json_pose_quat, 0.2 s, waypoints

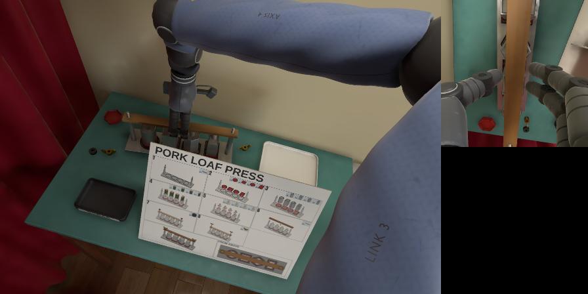R 772 -83 962, 0 0 -100, -100 -7 0, 36, tips 0 -30 176, 15 29 178, -15 28 178. Base. Camera 284 -190 1608, 56 -2 -83, 16 -98 13
{"arm": {"position": [0.772, -0.083, 0.962], "rotation": [0.002, -0.731, 0.682, 0.001], "gripper": 0.036, "thumb": [0.000, -0.030, 0.176], "index": [0.015, 0.029, 0.178], "middle": [-0.015, 0.028, 0.178]}, "base": [0.000, 0.000, 0.000]}

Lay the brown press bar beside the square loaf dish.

{"arm": {"gripper": 0.028, "thumb": [0.000, -0.025, 0.176], "index": [0.015, 0.025, 0.178], "middle": [-0.015, 0.023, 0.178]}}
